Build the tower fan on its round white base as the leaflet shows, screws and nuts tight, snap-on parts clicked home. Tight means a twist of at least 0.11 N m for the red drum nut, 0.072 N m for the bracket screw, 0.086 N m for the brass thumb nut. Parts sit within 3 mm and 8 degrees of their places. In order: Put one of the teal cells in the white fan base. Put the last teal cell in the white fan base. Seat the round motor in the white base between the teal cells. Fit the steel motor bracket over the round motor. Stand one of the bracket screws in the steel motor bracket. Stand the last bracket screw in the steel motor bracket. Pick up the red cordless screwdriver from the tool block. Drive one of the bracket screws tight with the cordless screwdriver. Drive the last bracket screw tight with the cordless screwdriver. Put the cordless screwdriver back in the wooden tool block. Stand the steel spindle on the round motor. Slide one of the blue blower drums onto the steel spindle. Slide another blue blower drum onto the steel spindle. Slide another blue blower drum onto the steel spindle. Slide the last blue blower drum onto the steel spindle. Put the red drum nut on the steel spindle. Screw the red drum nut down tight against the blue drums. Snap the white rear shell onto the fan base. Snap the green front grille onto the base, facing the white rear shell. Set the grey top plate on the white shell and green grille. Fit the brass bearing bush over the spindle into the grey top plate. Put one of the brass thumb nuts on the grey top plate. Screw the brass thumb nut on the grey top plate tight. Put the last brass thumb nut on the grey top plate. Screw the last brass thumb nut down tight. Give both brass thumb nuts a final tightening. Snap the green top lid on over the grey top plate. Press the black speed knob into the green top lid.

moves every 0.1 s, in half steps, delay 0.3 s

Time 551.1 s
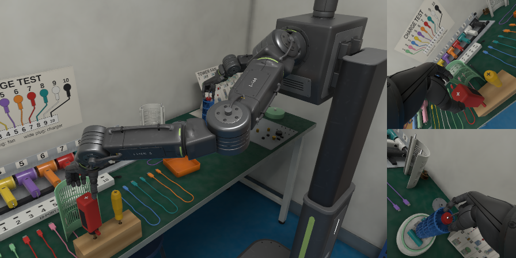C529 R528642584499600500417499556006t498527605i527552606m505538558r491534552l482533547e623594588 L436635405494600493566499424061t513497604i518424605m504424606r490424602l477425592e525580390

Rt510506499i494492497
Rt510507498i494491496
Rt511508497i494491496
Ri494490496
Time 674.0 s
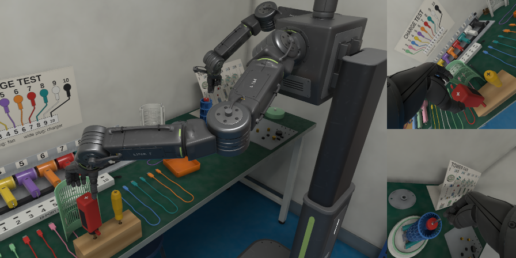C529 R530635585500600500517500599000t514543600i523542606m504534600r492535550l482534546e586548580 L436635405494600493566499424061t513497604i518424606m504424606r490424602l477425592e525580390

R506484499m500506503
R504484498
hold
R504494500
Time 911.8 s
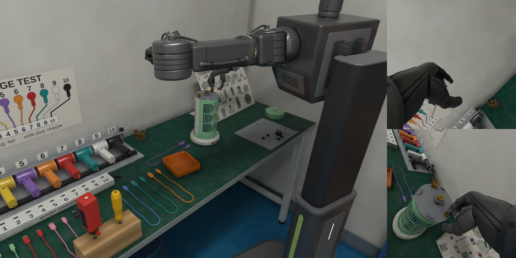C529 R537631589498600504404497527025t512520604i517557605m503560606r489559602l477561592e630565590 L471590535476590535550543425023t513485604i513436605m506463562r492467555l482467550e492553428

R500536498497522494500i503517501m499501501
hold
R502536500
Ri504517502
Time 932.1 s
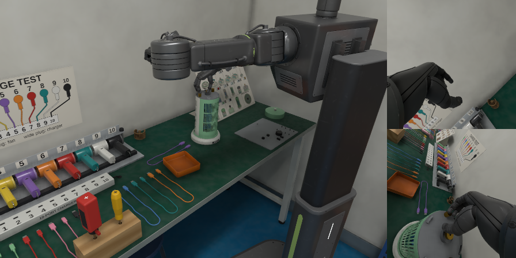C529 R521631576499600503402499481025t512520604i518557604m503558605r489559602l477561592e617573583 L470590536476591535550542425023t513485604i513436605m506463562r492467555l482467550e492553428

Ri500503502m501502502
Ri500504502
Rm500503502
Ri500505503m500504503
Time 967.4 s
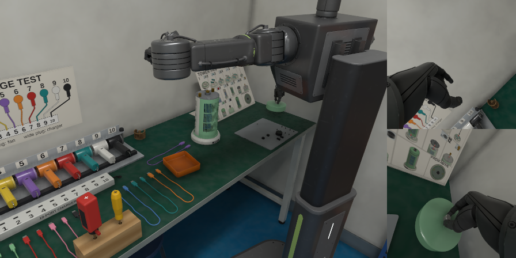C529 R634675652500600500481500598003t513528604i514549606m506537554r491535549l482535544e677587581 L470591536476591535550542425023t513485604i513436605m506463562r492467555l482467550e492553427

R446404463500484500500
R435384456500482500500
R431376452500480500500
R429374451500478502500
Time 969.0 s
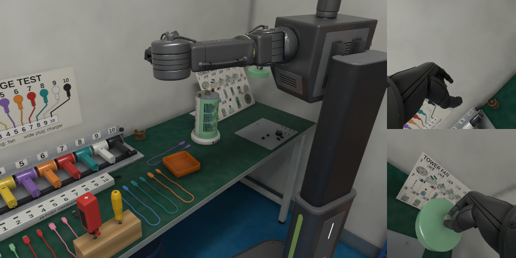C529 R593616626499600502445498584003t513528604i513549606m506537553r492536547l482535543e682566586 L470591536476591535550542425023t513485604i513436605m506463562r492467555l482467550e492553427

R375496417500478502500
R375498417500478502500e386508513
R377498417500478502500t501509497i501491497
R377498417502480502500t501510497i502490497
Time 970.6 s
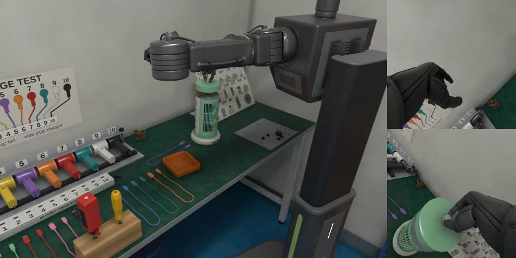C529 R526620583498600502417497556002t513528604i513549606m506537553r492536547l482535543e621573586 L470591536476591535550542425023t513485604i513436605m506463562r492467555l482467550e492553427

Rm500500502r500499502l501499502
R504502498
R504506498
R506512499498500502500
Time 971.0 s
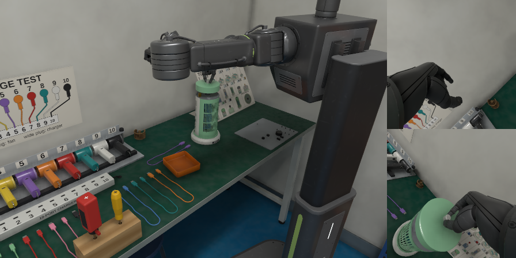C529 R526621583498600502417497556003t513528604i513549606m506537554r492535548l481535544e621573585 L470591536476591535550542425023t513485604i513436605m506463562r492467555l482467550e492553427

R504512500
R504514500
R504514500
R504514498
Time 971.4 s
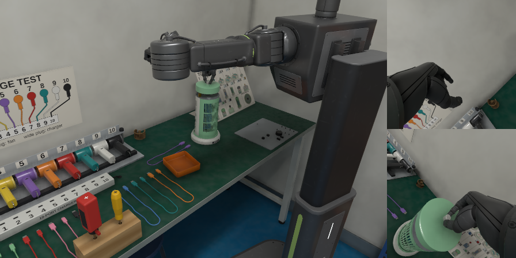C529 R526622583497600501417497556003t513528604i513549606m506537555r492535549l482534545e622574585 L470591536476591535550542425023t513485604i513436605m506463562r492467555l482467550e492553427

R504512498
R504512498
R504512498
hold
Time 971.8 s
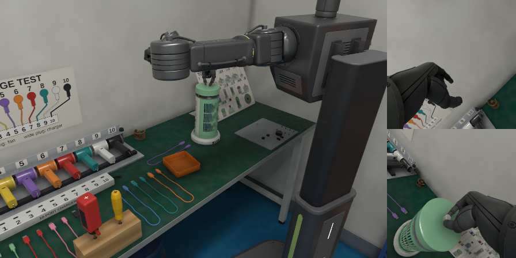C529 R526625583497600501417497556003t513528604i513549606m506537555r492535549l482534545e622576585 L470591536476591535550542425023t513485604i513436605m506463562r492467555l482467550e492553427

R502504498
hold
hold
hold
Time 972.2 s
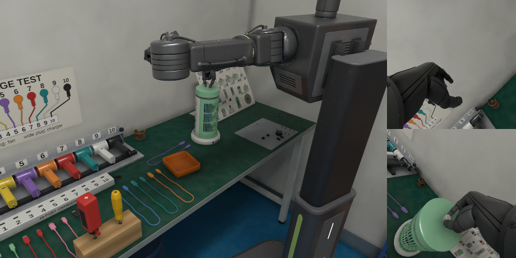C529 R526627583497600501417497556003t513528604i513549606m506537555r492535549l482534545e622577585 L470591536476591535550542425023t513485604i513436605m506463562r492467555l482467550e492553427

hold
hold
R504498500
R506498501
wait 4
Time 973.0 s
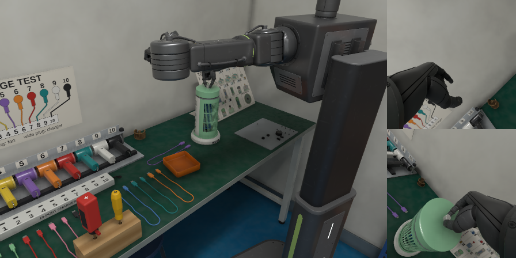C529 R526627583497600501417497556003t513528604i513549606m506537555r492535549l482534545e622577585 L470591536476591535550542425023t513485604i513436605m506463562r492467555l482467550e492553427

hold
R502502498
R502506498
R504510498
R504510498
R504512498t501507498m500500501
R504516500t501508498i501491498
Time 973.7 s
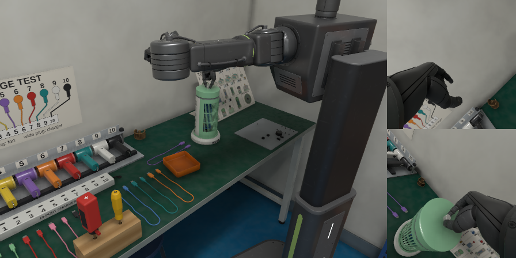C529 R526627583497600501417497556003t513528604i513549606m506537555r492535549l482534545e622577585 L470591536476591535550542425023t513485604i513436605m506463562r492467555l482467550e492553427

R504520500t501509498i501490497m500500499
Rt501510497i502489496r500501499l500501499
R504520500t501511497i502488496m500500498r500501498
Rt501512497i503486495l500501499
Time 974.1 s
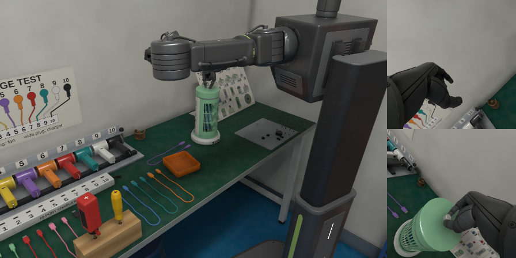C529 R527628583496600501417496556003t513528604i513550606m506537556r492535549l482534545e622578584 L470591536476591535550542425023t513485604i513436605m506463562r492467555l482467550e492553427

Rl500500499
Rm500501499
hold
hold
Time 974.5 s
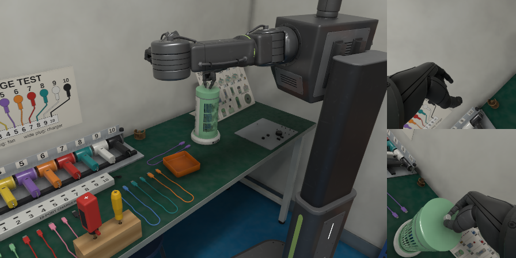C529 R527628583496600501417496556003t513528604i513550606m506537554r492536548l482535544e622578584 L470591536476591535550542425023t513485604i513436605m506463562r492467555l482467550e492553428

R502516498
R502512498
R502510498
R502506498e496498500
R502502498e498492502
R502500498
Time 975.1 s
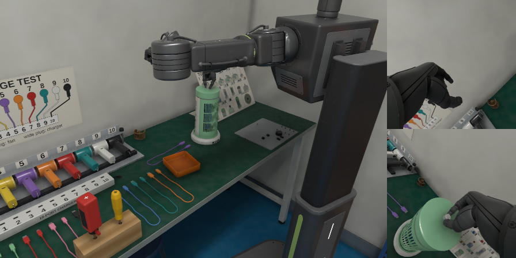C529 R527628583496600501417497556003t514529604i515550606m506538553r492536547l482535543e622578584 L470591536476591535550542425023t513485604i513436605m506463562r492467555l482467550e492553428

hold
hold
hold
R504498498
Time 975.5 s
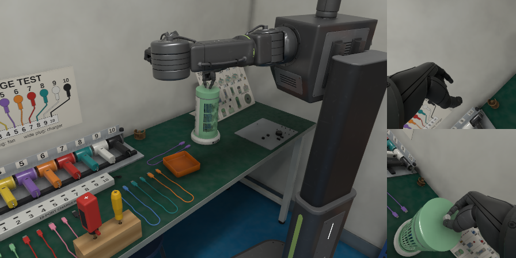C529 R527628583497600501417497556003t514528605i515549606m506538553r492536547l482535543e622577585 L470591536476591535550542425023t513485604i513436605m506463562r492467555l482467550e492553428

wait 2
R502498498
Rt500508497i500492497
Rt500501500i500499500
Rt500499500i500501500
Rt500499500i500501500
Rt500498500i500502500
Rt500498500i500502500
Rt500495500i500506500m500499503r500500501l500500501
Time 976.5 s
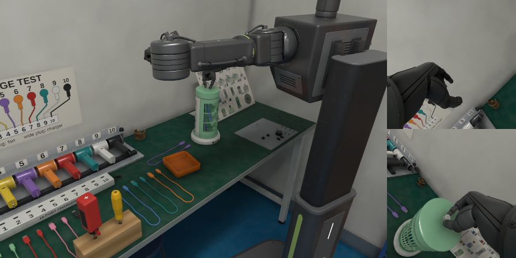C529 R526628583497600501417497556006t513526605i514551606m506538553r492536547l482535543e622577585 L470591536476591535550542425023t513485604i513436605m506463562r492467555l482467550e492553427

Rt500497499i499505499m500499506r500497503l501498503
Ri499503499m500498506r500498505l500498504
Rm499499505r500500504l500499502
Rt499500500i499500500m499500504r500500503l500500501
R504500498m500500502l500500501
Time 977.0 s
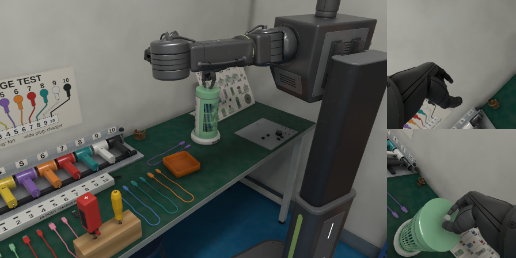C529 R526628583497600501417497556011t513522605i514556606m506537556r492535549l482534544e622577585 L470591536476591535550542425023t513485604i513436605m506463562r492467555l482467550e492553427

Rm500500502r500500502
Rr500500502l500500501
Rl501500501
Rr500500501l501500501
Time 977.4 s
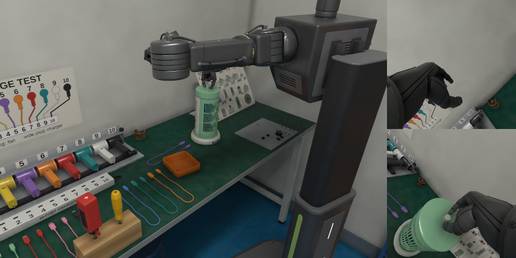C529 R527628583497600501417497556012t512522604i513557605m505536562r492534554l482533547e622577585 L470591536476591535550542425023t513485604i513436605m506463562r492467555l482467550e492553427

Rl500500501
R502498498l500500502
Rt500500501
hold
hold
hold
R502498498
hold
Rt501500499
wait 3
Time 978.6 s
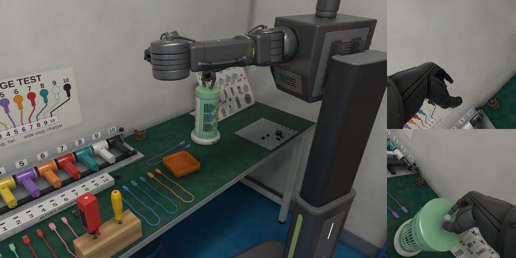C529 R526628583497600501417497556011t513523605i513557605m505536562r492534555l482533550e622577585 L470591536476591535550542425023t513485604i513436605m506463562r492467555l482467550e492553427

R504498498
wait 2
Rt500504501i500495500
hold
Rt499504500i500494500
Rt499506500i500494500
Rt500506500i501494500
Rt500502499i500497499
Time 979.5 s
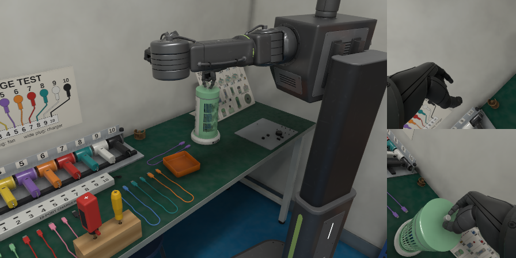C529 R526627583497600501417497556007t513525605i513553606m505536562r492534555l482533550e622577585 L470591536476591535550542425023t513485604i513436605m506463562r492467555l482467550e492553427

Rt501506497i501493497m500500498r500500499l500500499
Rt501508496i502491496m500500497r500500497l500500498
R502498498t501509497i502490497l501500498
Rt501509498m500500497l501500498
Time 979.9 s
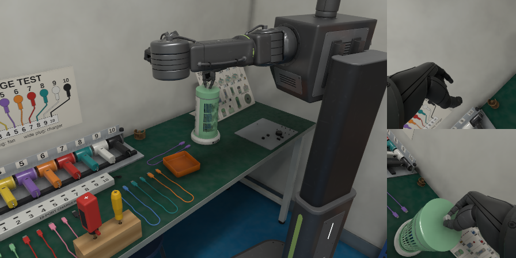C529 R526627583497600501417497556003t512527605i513550606m505536563r492534555l482533550e622576585 L470591536476591535550542425023t513485604i513436605m506463562r492467555l482467550e492553427

Rm500500497r500500498l501500498
Rt501510498r500500498l500500498
Rt501510497m500500497r500500498l500500498
Rr500500498l500500498
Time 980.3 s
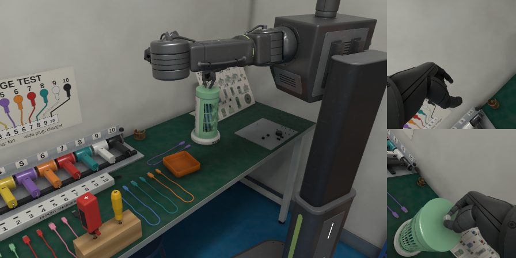C529 R526628583497600501417497556003t513528604i514549606m505536559r492534553l483533548e622577585 L470591536476591535550542425023t513485604i513436605m506463562r492467555l482467550e492553427

Rm500500497r500500498
hold
Rm500501498r500501498l500501499
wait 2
R502496498
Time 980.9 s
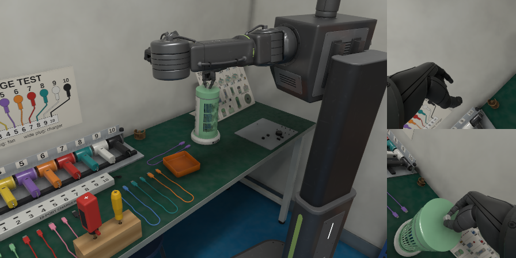C529 R526627583497600501417497556003t513528605i514550606m505537554r492534549l482533544e622577585 L470591536476591535550542425023t513485604i513436605m506463562r492467555l482467550e492553427

Rt502509497m500500499r499501499l500501499
R502494498
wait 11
R504498498
hold
hold
hold
Rt501506498i500494498
Rt500501500i500499500
Rt500499500i500501500
Rt500499500i500501500
Rt500498500i500502500
Rt500497500i500502500
Rt500493500i500508500m500499502r500500501l500499502
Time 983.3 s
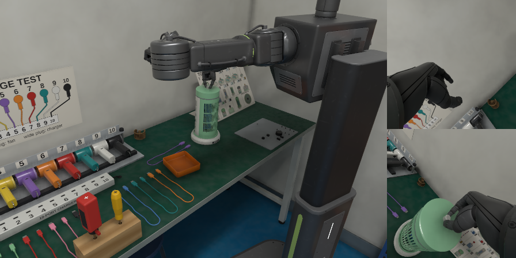C529 R526627583497600501417497556005t513526605i513551606m505538552r491535547l482535543e622576585 L470591536476591535550542425023t513485604i513436605m506463562r492467555l482467550e492553427

Rt500495500m500500504r500499503l501498503
Ri499505499m500498505l500499505
Rm500499506r500499505l500500503
Rm500500505l500500503
Rm500500503r500500504
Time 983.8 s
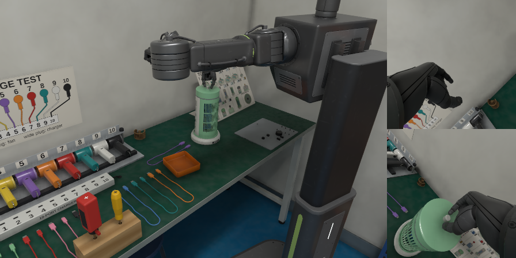C529 R526627583497600501417497556014t512521605i513558606m505537554r491535548l482534545e622576585 L470591536476591535550542425023t513485604i513436605m506463562r492467555l482467550e492553427

Ri500499500m500500502r500500502
Rm500500502r500500502
Rl501500501
Rm500501501
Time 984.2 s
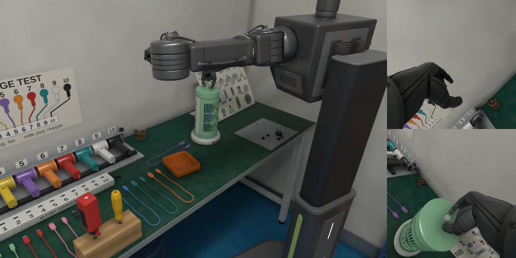C529 R526627583497600501417497556015t512520605i512559605m505536561r491534554l482533549e622576585 L470591536476591535550542425023t513485604i513436605m506463562r492467555l482467550e492553427

R502494498
R502480498
R502460498l500499500
R502438498
R504430498
R504448498
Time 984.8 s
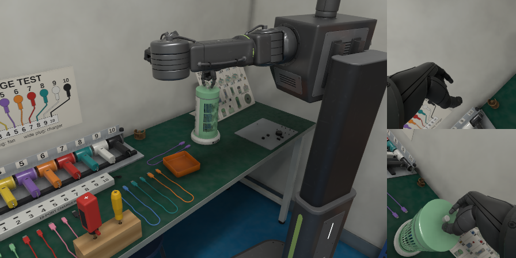C529 R526626583497600501417497556015t512520605i513559605m505536562r491534555l482533550e622576585 L470591536476591535550542425023t513485604i513436605m506463562r492467555l482467550e492553427

hold
hold
hold
hold
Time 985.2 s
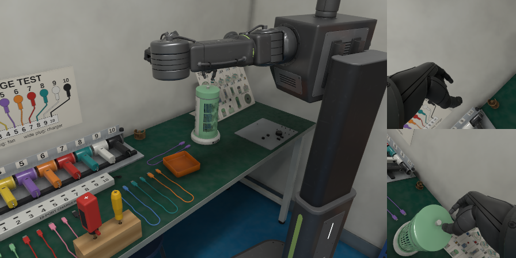C529 R526617583497600501417497556015t512520605i513559605m505536562r491534555l482532550e622572586 L470591536476591535550542425023t513485604i513436605m506463562r492467555l482467550e492553427

hold
Rt500498500i500503501m500500502
Rt500490501i501512502m499502515
Rt500479501i504521501m498519534
Rt500474499i504524498m497543538
Rt500479497i505518497m501549525
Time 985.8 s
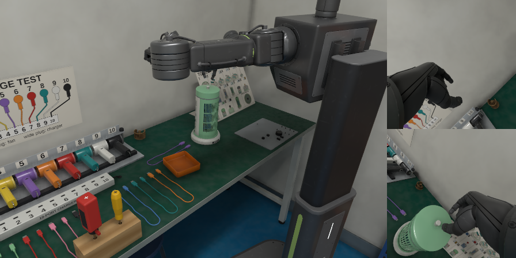C529 R526616583497600501417497556017t512519605i513561606m505536564r491534555l482532550e622571586 L470591536476591535550542425023t513485604i513436605m506463562r492467555l482467550e492553427

Ri504510498m502532508
Ri503504499m502516500
Rm501506500
hold
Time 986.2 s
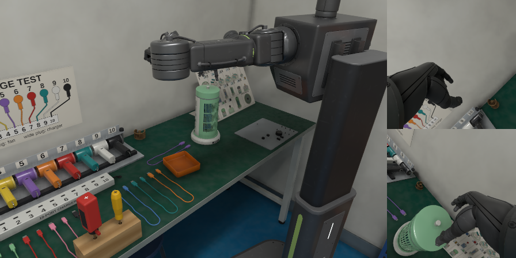C529 R526616583497600501417497556079t512492604i518587605m504580605r491534555l482532550e622571586 L470591536476591535550542425023t513485604i513436605m506463562r492467555l482467550e492553427

hold
hold
R548498504t500508502i500497501m500497500
R596498507t500514502i500491501m500491500e581498528
R632498511t500516501i500489500m500488500e619496534
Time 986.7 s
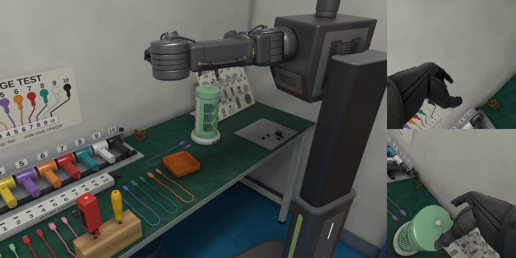C529 R526616583497600501417497556081t512489603i520587605m505590605r491534555l482532550e622571586 L470591536476591535550542425023t513485604i513436605m506463562r492467555l482467550e492553427

R648498511t500511500m500488500e631490530
R652498512498500498500t500508500m500488500e639490520
R650498512t500504500i501495499m500495500
R650500512498500496500i500496500m500495500
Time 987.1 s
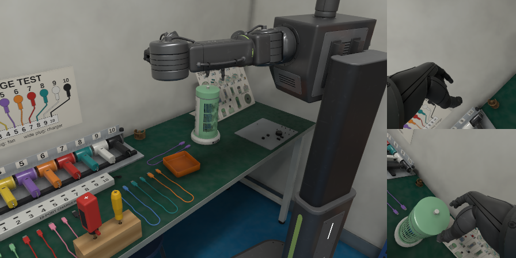C529 R537616584496600501417496556066t512502605i519578607m505581605r491534555l482532550e633571590 L469591536476591535550542425023t513485604i513436605m506463562r492467555l482467550e492553427

R650500512i500495500
R650502510t500503500i500499500
R648506511t500501500i500498500
R638522510t500503500i500498500m500498500
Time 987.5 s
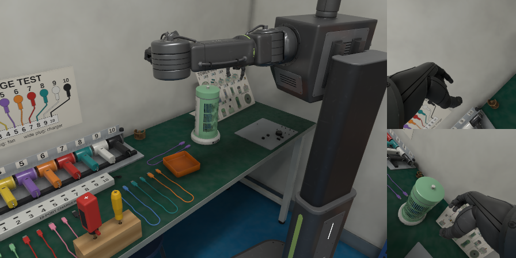C529 R561616586497600501417497556050t512509605i520572605m505571605r491534555l482532550e656570592 L470591536476591535550542425023t513485604i513436605m506463562r492467555l482467550e492553427

R624544509t500499500i500499500m500500499
R606572506m500501500e592498450
R590598507498500496500m500501500
R580616505
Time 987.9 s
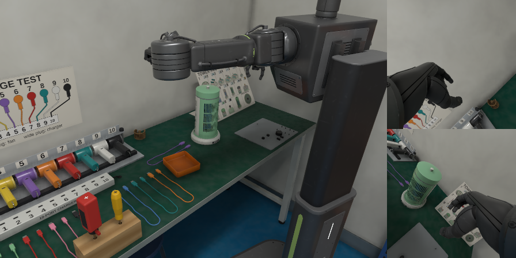C529 R584617588497600501417497556046t512511605i520569605m505569605r491534555l482532550e680568587 L470591536476591535550542425023t513485604i513436605m506463562r492467555l482467550e492553427

R574624505
R572628502
R572628502
R572628502
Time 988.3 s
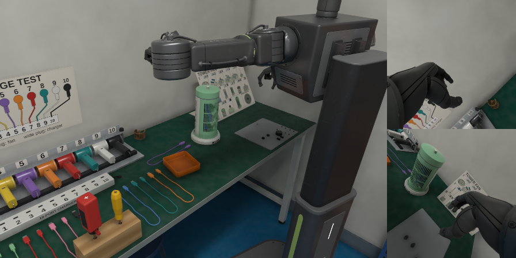C529 R600631590498600501417498556047t512510605i520569605m505569605r491534555l482532550e693569579 L470591536476591535550542425023t513485604i513436605m506463562r492467555l482467550e492553428

R574628503500500498500
R574628505
R570626504
R554622500e489548487
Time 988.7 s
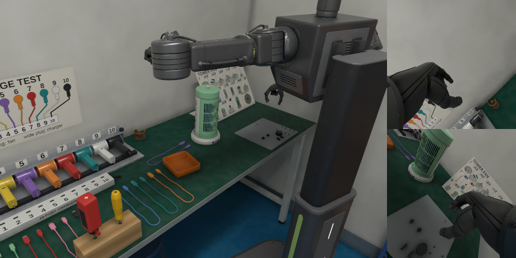C529 R611652591499600500417499556047t512510605i520569605m505569605r491534555l482532550e698574574 L470591536476591535550542425023t513485604i513436605m506463562r492467555l482467550e492553428

R538610498
R522576499
R510540497
hold
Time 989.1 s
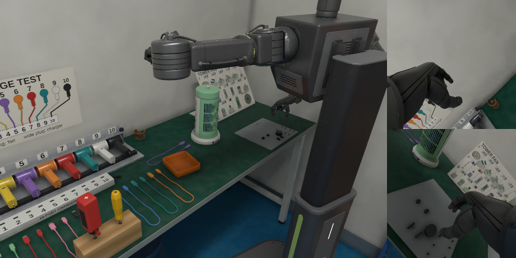C529 R622673592500600500417500556047t512510605i520569605m505569605r491534555l482532550e699581571 L470591536476591535550542425023t513485604i513436605m506463562r492467555l482467550e492553428

hold
hold
hold
hold
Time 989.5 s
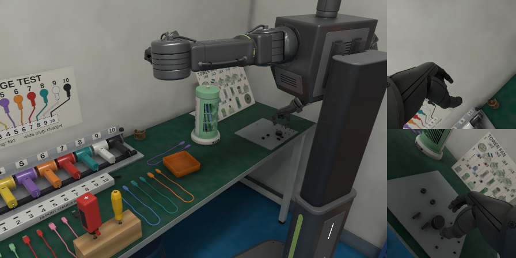C529 R624682592500600500417500556047t512510605i520569605m505569605r491534555l482532550e697586570 L470591536476591535550542425023t513485604i513436605m506463562r492467555l482467550e492553428

hold
R500500500
R498500500
hold
R500498500
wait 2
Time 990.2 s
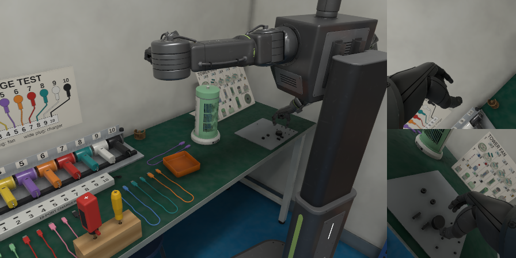C529 R624683592500600500417500556047t512510605i520569605m505569605r491534555l482532550e697586570 L470591536476591535550542425023t513485604i513436605m506463562r492467555l482467550e492553428

hold
R502524498
R502548496
R500560496
R500554496
R500536496
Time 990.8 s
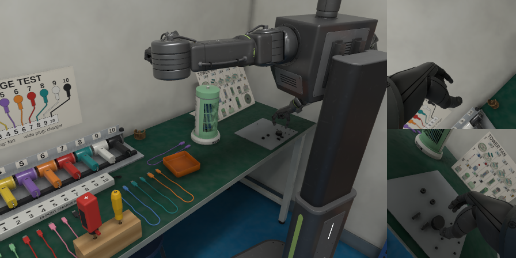C529 R624683592500600500417500556047t512510605i520569605m505569605r491534555l482532550e696587570 L470591536476591535550542425023t513485604i513436605m506463562r492467555l482467550e492553428

R502520498
hold
hold
hold
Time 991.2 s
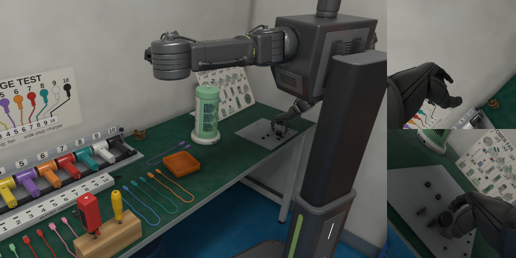C529 R624692591500600500417500556047t512510605i520569605m505569605r491534555l482532550e693593568 L470591536476591535550542425023t513485604i513436605m506463562r492467555l482467550e492553428

hold
Rt500505500i500495500m500495500
hold
Ri500495500m500495500
Rt500504500i500495500m500495500
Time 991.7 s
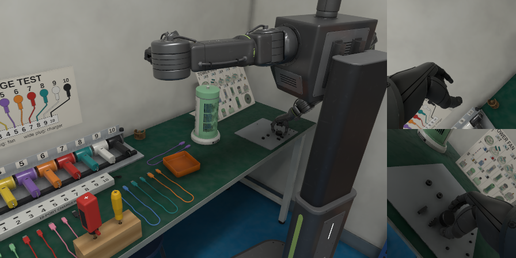C529 R624693592500600500417500556047t512510605i520569605m505569605r491534555l482532550e693594567 L470591536476591535550542425023t513485604i513436605m506463562r492467555l482467550e492553428

Rt500505500i500495500m500495500
Ri500495500m500495500
Rt500505500i500495500m500495500
Rt500501500i500499500m500497500
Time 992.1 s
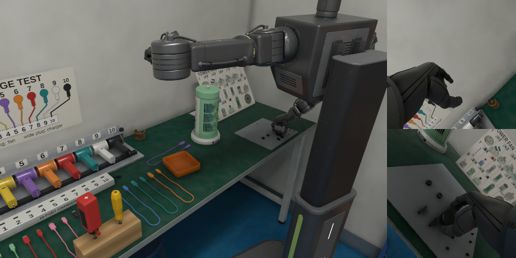C529 R624693592500600500417500556034t512516605i520562605m505562605r491534555l482532550e693594567 L470591536476591535550542425023t513485604i513436605m506463562r492467555l482467550e492553428

Rt501510498i499496499m500497499r500500499
Rt502520495i499492498m500493497r500500497l500500498
Rt502526492i499488497m500490496l501500498
Rt502524492
